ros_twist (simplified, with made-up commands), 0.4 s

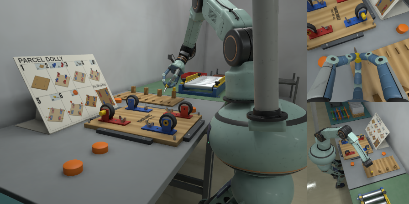R 364 -322 915, 20 66 -73, 67 -63 -39, 10, tips 0 -13 144, 11 7 145, -12 8 146. Base. Camera -72 805 1114, 41 -88 -24, -91 -42 2

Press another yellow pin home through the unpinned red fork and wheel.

twist: {linear: {x: -0.207, y: 0.150, z: -0.050}, angular: {x: 0.80, y: 0.78, z: -0.37}}
gripper: {position: 0.040}
thumb: {thumb_x: 0.000, thumb_y: 0.000, thumb_z: 0.000}
index: {index_x: 0.000, index_y: 0.000, index_z: 0.000}
middle: {middle_x: 0.000, middle_y: 0.000, middle_z: 0.000}
cmd_vel: {linear: {x: 0.000, y: 0.000}, angular: {z: 0.000}}
